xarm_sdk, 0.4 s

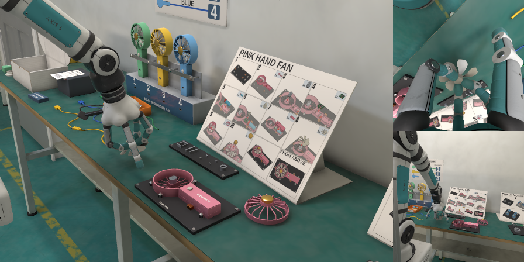R 498 6 51, 27 0 -96, 96 2 27, 12, tips 0 -14 132, 94 -30 143, 8 11 132, -9 12 132, -94 -31 143. Base. Camera 63 -948 545, 51 76 -40, 83 -56 0
arm.set_servo_cartesian([497.9, 5.9, 50.6, 164.4, 0.1, 90.9])
arm.set_gripper_position(66)
arm.move_thumb(0.0, -14.1, 132.1)
arm.move_index(94.3, -30.4, 142.9)
arm.move_middle(8.1, 11.3, 132.2)
arm.move_ring(-8.5, 11.6, 132.3)
arm.move_little(-94.1, -30.7, 143.4)
base.move(0.0, 0.0, 0.0)

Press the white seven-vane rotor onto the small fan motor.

arm.set_servo_cartesian([502.2, -61.0, 60.5, 155.0, 2.8, 87.2])
arm.set_gripper_position(0)
arm.move_thumb(0.0, 3.5, 115.4)
arm.move_index(88.7, -29.3, 145.3)
arm.move_middle(-2.8, -3.7, 117.9)
arm.move_ring(2.5, -3.3, 117.2)
arm.move_little(-93.6, -30.5, 143.7)
base.move(0.1, 0.1, 0.0)
